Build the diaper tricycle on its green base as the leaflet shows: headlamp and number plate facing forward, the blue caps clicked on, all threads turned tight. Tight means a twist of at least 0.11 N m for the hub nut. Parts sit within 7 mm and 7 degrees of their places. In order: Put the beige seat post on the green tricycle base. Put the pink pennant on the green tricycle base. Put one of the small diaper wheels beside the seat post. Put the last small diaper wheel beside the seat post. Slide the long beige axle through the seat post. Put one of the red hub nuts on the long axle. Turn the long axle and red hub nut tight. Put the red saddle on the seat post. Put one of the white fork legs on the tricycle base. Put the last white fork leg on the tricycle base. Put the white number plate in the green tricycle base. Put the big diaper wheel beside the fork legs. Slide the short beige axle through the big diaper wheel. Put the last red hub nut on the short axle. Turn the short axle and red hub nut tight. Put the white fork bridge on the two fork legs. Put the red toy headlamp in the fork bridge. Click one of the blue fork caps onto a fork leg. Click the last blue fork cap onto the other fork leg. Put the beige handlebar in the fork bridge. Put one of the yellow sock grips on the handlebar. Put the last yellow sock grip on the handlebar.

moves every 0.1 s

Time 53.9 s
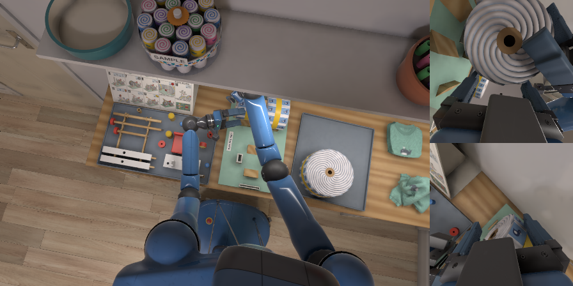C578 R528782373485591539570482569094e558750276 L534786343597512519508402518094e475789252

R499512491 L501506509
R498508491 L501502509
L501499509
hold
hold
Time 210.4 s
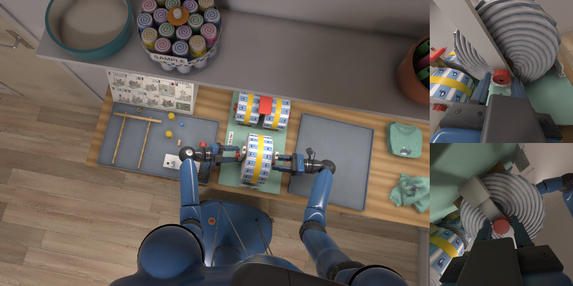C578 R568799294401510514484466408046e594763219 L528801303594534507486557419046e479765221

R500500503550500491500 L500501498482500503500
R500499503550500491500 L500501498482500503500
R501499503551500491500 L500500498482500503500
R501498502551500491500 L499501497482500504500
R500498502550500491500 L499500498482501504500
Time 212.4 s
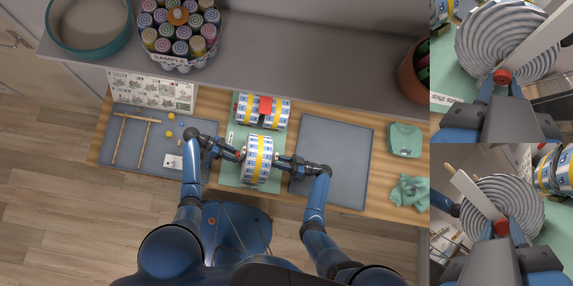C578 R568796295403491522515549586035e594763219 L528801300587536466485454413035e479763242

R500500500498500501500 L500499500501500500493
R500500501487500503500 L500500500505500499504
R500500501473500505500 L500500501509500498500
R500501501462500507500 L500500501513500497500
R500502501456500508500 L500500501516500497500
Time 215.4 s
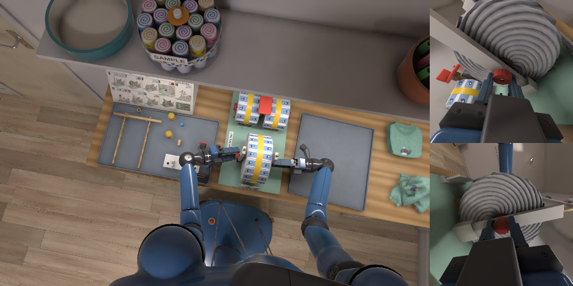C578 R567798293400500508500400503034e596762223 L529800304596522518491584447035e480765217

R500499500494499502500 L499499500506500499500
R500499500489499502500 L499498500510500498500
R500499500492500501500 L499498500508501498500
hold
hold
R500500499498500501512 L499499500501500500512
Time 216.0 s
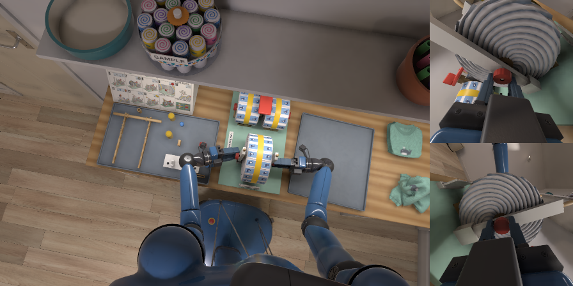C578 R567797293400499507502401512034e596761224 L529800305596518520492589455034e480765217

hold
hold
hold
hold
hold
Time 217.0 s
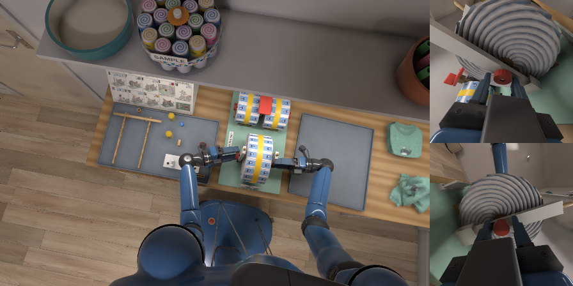C578 R567798293400498507503401514046e596761224 L529800305596518520492589455046e480765217

R500500500511500498500 L500501499496500501500
R500501500522500496500 L500501499492500502500
R500502500532500494500 L500501499488500502500
R500502500538500493500 L500501499486500502500
R499502500535500494500 L500501499488500502500
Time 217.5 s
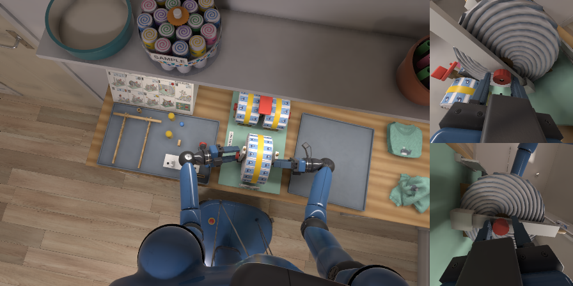C578 R567798293400504508493408463046e596762223 L529800304596525516490579439046e480765218

R500501500527500495481 L500500499491500502481
R500500501515500497500 L500500499494500501500
R500500500505500499500
hold
hold
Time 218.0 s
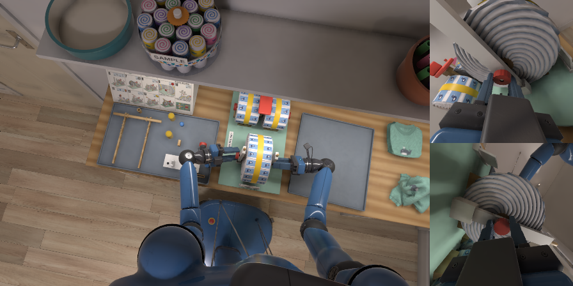C578 R567799293401506509490417445035e595762221 L529800304595527514489574434034e479765218

hold
R500499500499500501500
R500499500491500502492 L500500500503500500492
R500498499481500504500 L500500501506500500500
R500498498470500506500 L500499501509500499500
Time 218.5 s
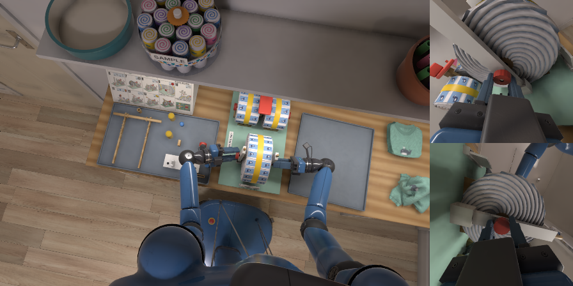C578 R567798293400505509492410456035e595762222 L529800304595526514489576436034e479765218

R500497499465500507500 L500499501511500498500
R500497500468500506500 L500499500510500499500
R500498499474499505500 L500498500509500499500
R500499499484499503500 L500499500
hold
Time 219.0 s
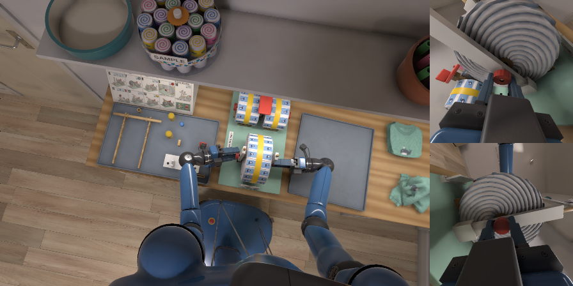C578 R567798293400500507500400504034e596762224 L529800304596522517491584446034e480765217

hold
R500499499494500502500 L500499500507500499500
R500498499490500503500 L500498501511500498500
R500498500492500502500 L500499500508500499500
hold
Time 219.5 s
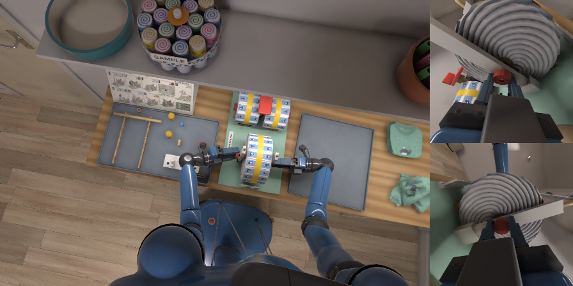C578 R567797293400499507502401513034e596762224 L529800305596518519492588454034e480765217

hold
hold
hold
R500500499498500501512 L500500500502500500512
hold
hold
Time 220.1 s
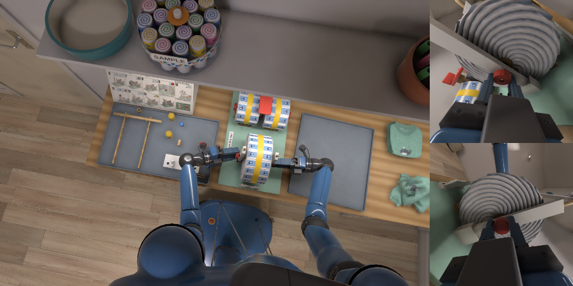C578 R567797293400499507502401513034e596761224 L529800304596518519492588454034e480765217

hold
hold
hold
R500499500502500500500 L500499500500500500500
R500500500514500497500 L500500500495500501500
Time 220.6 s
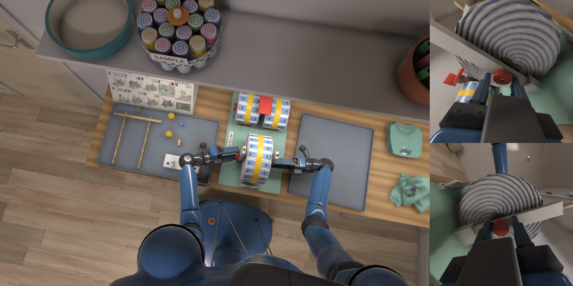C578 R567797292400499507502401510046e596761224 L529800305596519519492589454046e480765217

R500502500529500494500 L499501499490500502500
R500502501540500493500 L499501498486500503500
R500502501547500492500 L500501499483500503500
R500503501550500491500 L500501499482500503500
R500502502550500491500 L500502498482500504500
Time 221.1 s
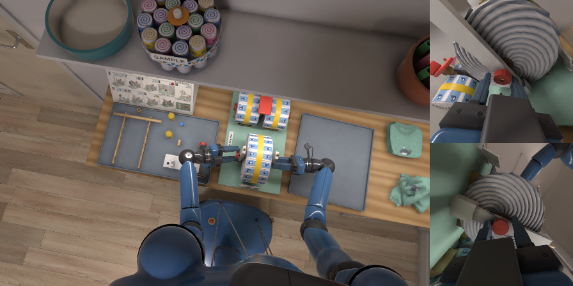C578 R567799293401507510488425434046e595762221 L529801304595528513488571431046e479765219

R500501502550500491500 L500502498482500504500
R501501502549500491500 L500501498482500503500
R501501502544500492500 L499500498484500503500
R500501502535500494479 L499501498487500502479
R500500501520500497500 L500500499493500501500
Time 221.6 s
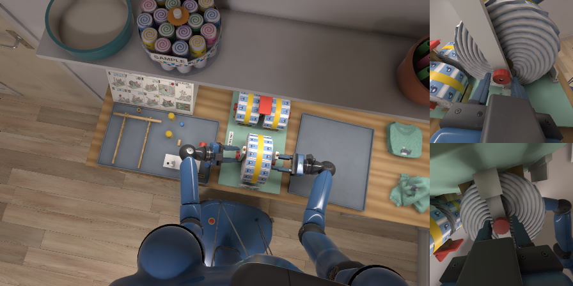C578 R567799294402510517483495402046e593763217 L529801303593535503485547413046e479765222

R500499500507500499500
hold
hold
hold
R500500500498500500500 L500500500501500500500
R499500499487500502500 L500500501504500499500
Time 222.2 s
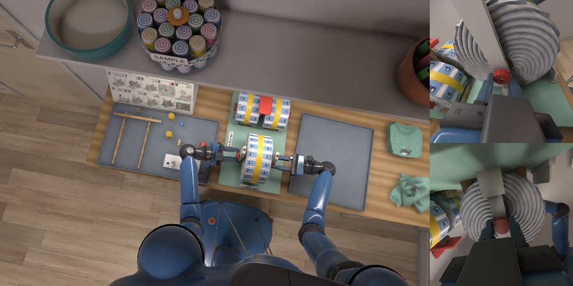C578 R568799294402510517482498402034e593763217 L529801303593536503485547413034e479765223

R499500498473500505500 L501499501509500498500
R499499498461499507500 L501499501514500498500
R499499497453499508500 L501498502517500497500
R499499497449500509500 L501498502518500496500
R499498497450500509500 L501498501518500496500
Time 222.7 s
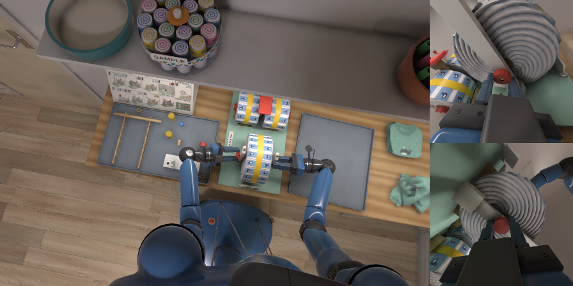C578 R567799293401508511487433427035e595763220 L529801304595531509486565425034e479765220

R499497497450500509500 L500498501518499497500
R499497497451500509500 L500498501517499497500
R499497499457500508500 L500498501516499497500
R500497500466500506500 L500498501513499498500
R500498499479500504500 L501499501508500499500
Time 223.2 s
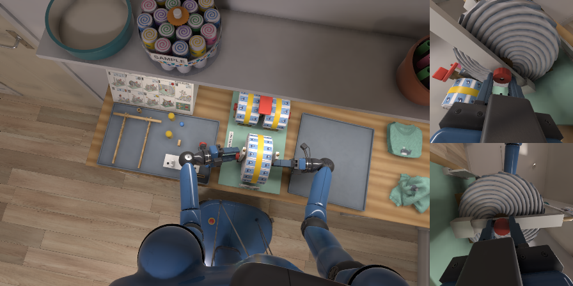C578 R567798293400501507499400496034e596762223 L529800304596523517490582444035e480765217

L501498500
R499499499
hold
hold
R499499499494500501500 L500498498506500498500
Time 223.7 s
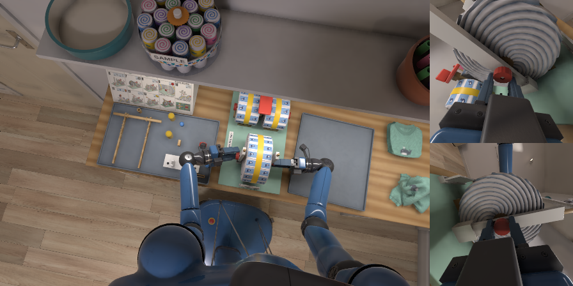C578 R567798293400500507501400504034e596762223 L529800305596522518490585448034e480765217

R499499499489500502500 L500497499510500497500
L500497498508501498500
R500499499496500501500
L500497496
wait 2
L500499498500500500500
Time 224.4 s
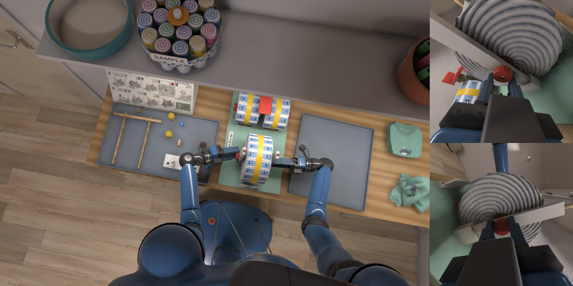C578 R567798293400499507502401512034e596761224 L529800305596519520492588454033e480765217

hold
hold
hold
L500499499500500500500
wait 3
L500499499500500500500
hold
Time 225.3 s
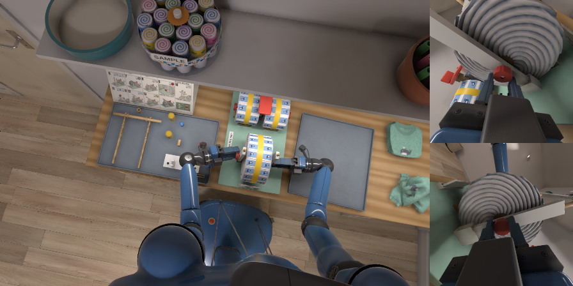C578 R567798293400499508503401514034e596762224 L529800306596520520491587452033e480765217

hold
hold
R499499499500499500512 L500499499501500500513
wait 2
L500499499500500500500
hold
R504500500 L497499498501500499500
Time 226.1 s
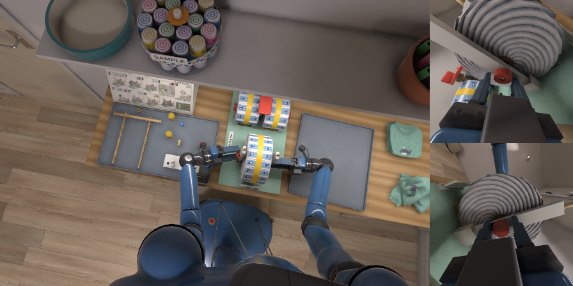C578 R567797292400498507502401514046e596761224 L529800305596520520491588453046e480765217

R510500500 L493497497503501499500
R516499499501500500500 L488497496
R522499498502501499500 L485497497500500500500
R528498498506505490500 L484495499498498503500
R532495497509509480500 L483492501497497506535
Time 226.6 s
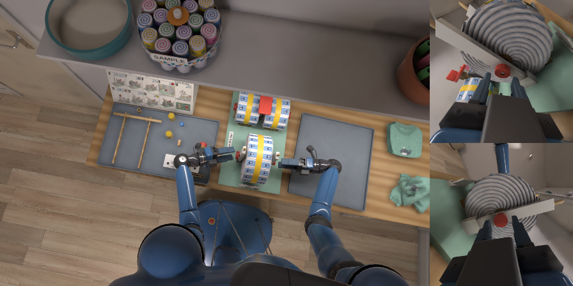C578 R577797292401504510497400509046e599761223 L523798304596521521491588454046e480765216

R536490494511511475500 L488492502495496509500
R539484491512513474500 L495493502492494511500
R542479490513514473500 L500495502492494512500
R548475489514514471500 L502498501494495510500
R554470489514514470500 L502500501496496507500
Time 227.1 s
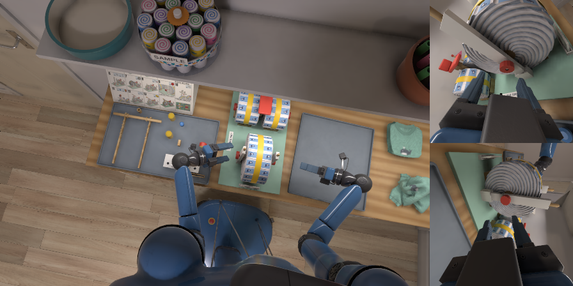C578 R600788287420546539448415494046e592765207 L520796305587541526480579442079e481765211

R556468490514515469500
R556467490514515469500
R557465490514514469500
R558464489514514468500
R559464488514514468500
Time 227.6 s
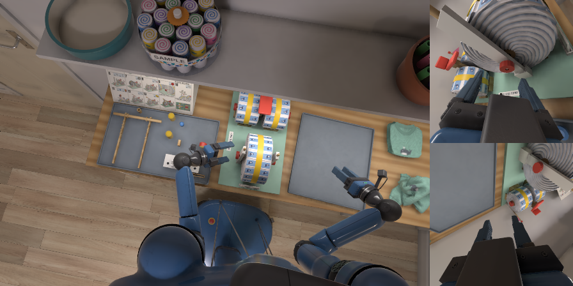C578 R631769281470564570408460498046e588765201 L520796305586544526479578441081e481765211

R557466487514514469500
R552471485512513472500
R543478486510510478500
R531487492507507484500
R520494497504504490500
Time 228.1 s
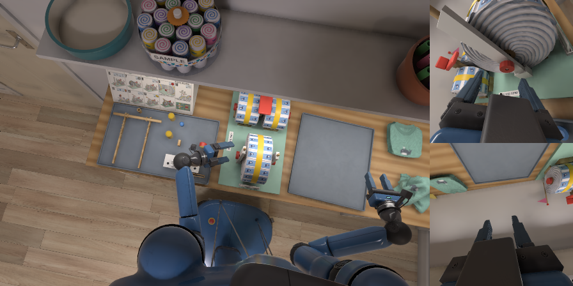C578 R656756274514552584401504514046e584765199 L520796305586544527479578441081e481765211

R509499500502502496500
hold
R500500500
hold
B500501500
B499506500
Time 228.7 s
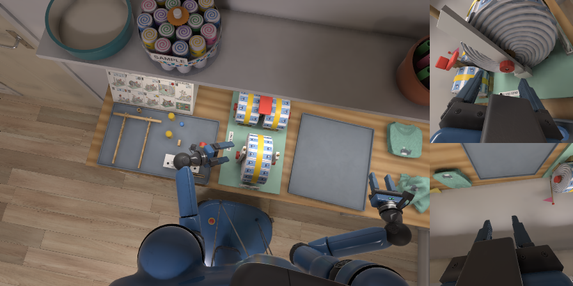C578 R659755274517550585401507516046e584765199 L520796305586544527479578441081e481765211

B497513500
B494521500
B492528501
B491535501
B491540501
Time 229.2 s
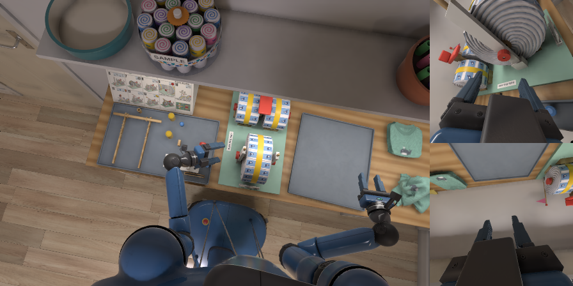C578 R646755274517550585401507516046e571765199 L507796304586544527479578441081e468765210

B489544500
R499500501 B488547501
B488549501
B488550501
B488549500
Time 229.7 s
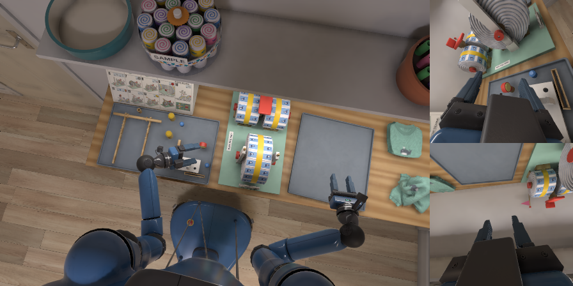C578 R619755273517550585401507515046e544765197 L480796303586544527479578440081e441765208

B488547501
B489545501
B490541501
B491536500
B492530500
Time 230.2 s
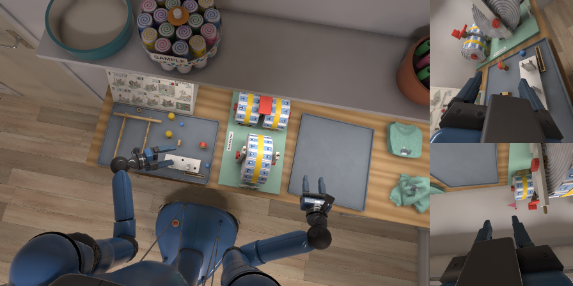C578 R593755271517550585401507515046e520765196 L455796302586544527479578440081e417765207

B494523500
B496516501
B498508500
hold
hold
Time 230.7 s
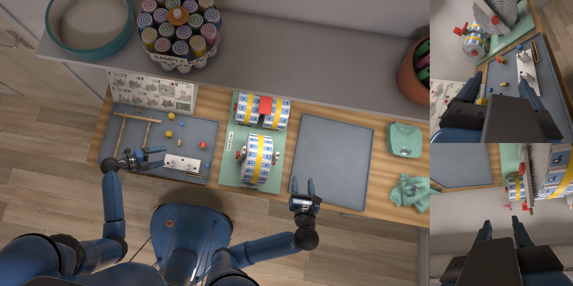C578 R586755271517550585401507515046e512765196 L447796301586544527479578440081e409765206

hold
hold
hold
hold
R499499497 L497500497498499503500
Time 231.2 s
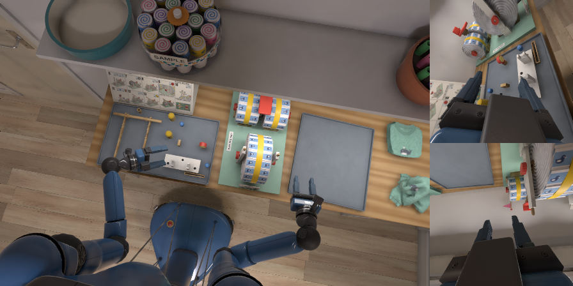C578 R586755271516550585401507515046e512765196 L447796301586544527479578440081e409765206

R501500494500501499500 L497500495496497508500
L500504493493494515500
L504509492490491521500
R500500499 L507512493488488526500
L509514493487487529500
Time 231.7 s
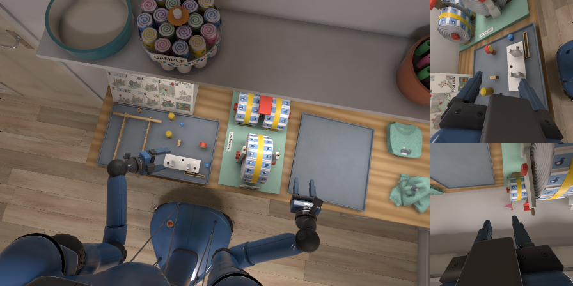C578 R587755269518550585402508516046e511765195 L448799297563572528466558426081e407764202

L511515493486486530500
L513516492486485530500
L516517491486484530500
L519519491487483529500
L521520498488485525500
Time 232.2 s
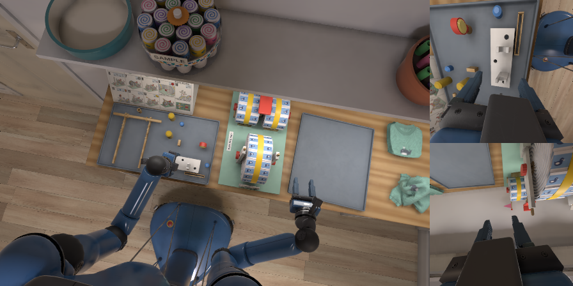C578 R586755269518550585402508516046e511765195 L456809293507599515470517406081e409765218

L520519504490487520500
L514516507493491514500
L508512507496496508500
L503506504
hold
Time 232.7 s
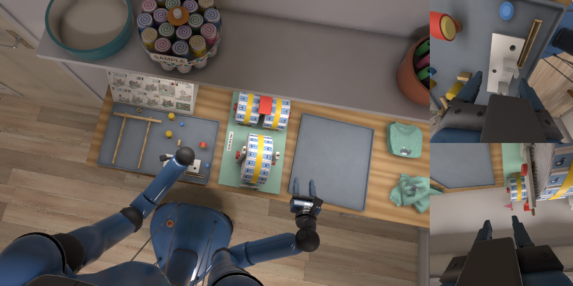C578 R587755270518550585402508516046e511765195 L463816296483598503481500402081e422763233

hold
hold
hold
L500500501
hold
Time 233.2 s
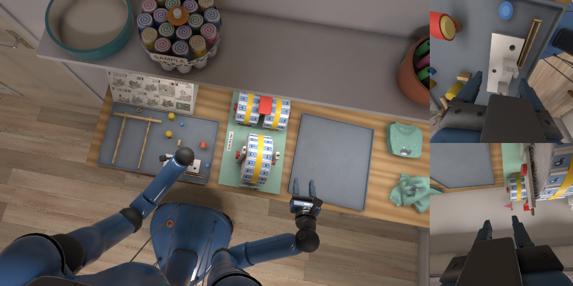C578 R586755269518550585402508516046e511765195 L463816296483599504481500402081e421763233

hold
L500500500
hold
hold
L500509500
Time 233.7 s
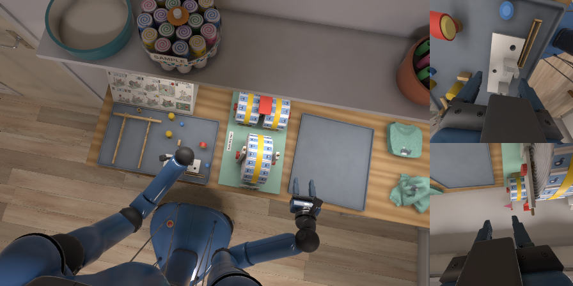C578 R586755269518550585402508516046e511765195 L463817296483599504481500402081e422763233

L499517501499499500500
L498521500
L497520501
L497515500
L499508500500500500460
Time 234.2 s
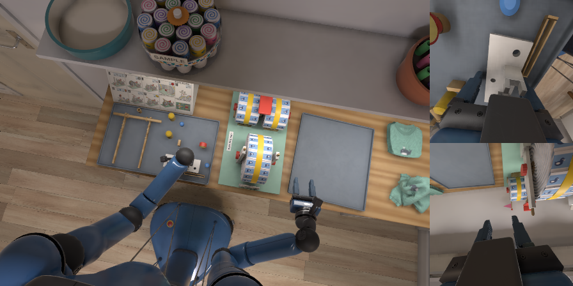C578 R586755269518550585402508516046e511765195 L462826296483599502482499402081e421763233

L500503500500500500460
L500500500501500500460
L500500500501500500460
L500500500500500500460
L500500500500500500490
L500499500500500500490
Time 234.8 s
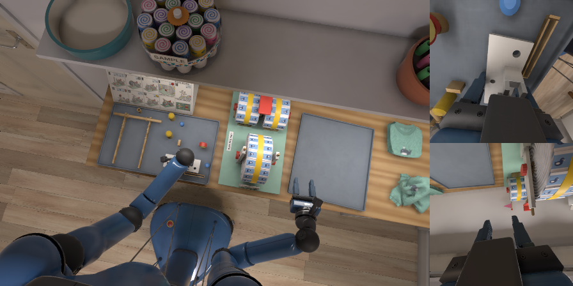C578 R586755269518550585402508516046e511765195 L462827296483599503482500402065e421763233

L500496500500500500490
L500492500
L500487498501497500500
L501483495502492499500
L506480489504481496500
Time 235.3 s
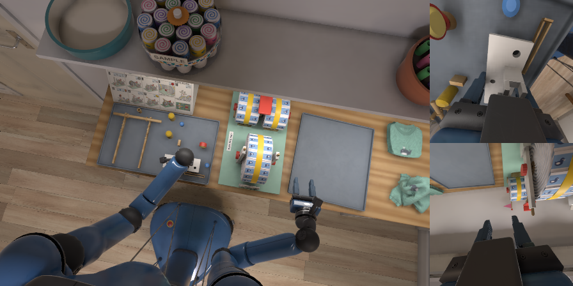C578 R586755269518550585402508516046e511765195 L462822295484599504487502401065e421763232

L511477485507471494500
L516475487508466492500
L521475491508465490500
L526473494508464489500
L528472496507464489500
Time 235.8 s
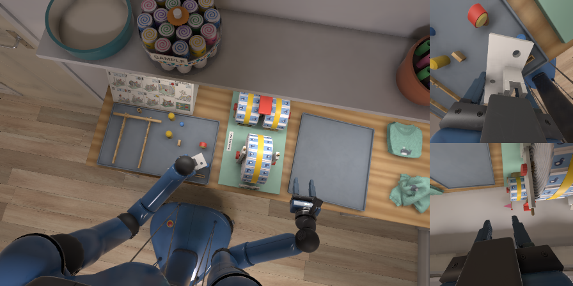C578 R586755269518550585402508516046e511765195 L472808289495599512548513413065e419764227

L531471498505464488500
L534470498504465487500
L537468498504465487500
L539468499502464487500
L541468498500464486500
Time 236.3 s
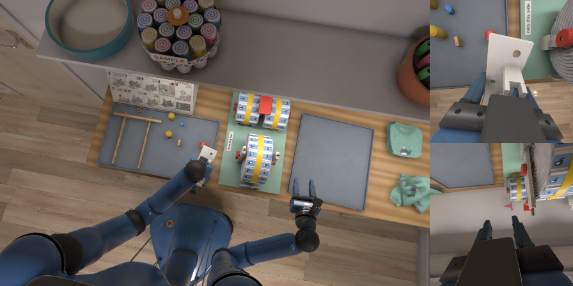C578 R586755269518550585402508516046e511765195 L489793289506598520591503458065e427762231

L543468498499465486500
L545467497497465487500
L546467497494464487500
L547468496492464488500
L547469495490465489500
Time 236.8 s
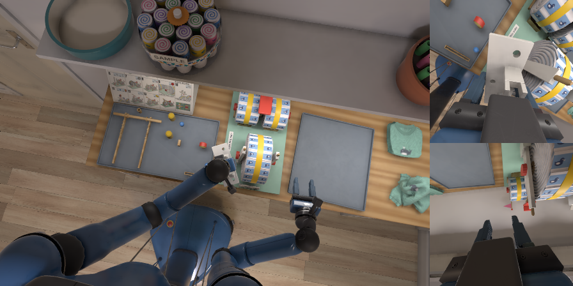C578 R586755269518550585402508516046e511765195 L516774287516596522592478531065e446754238

L547470495488466491500
L546471496487466493500
L542472499486467495500
L538473502485468496500
L533474509485469498500
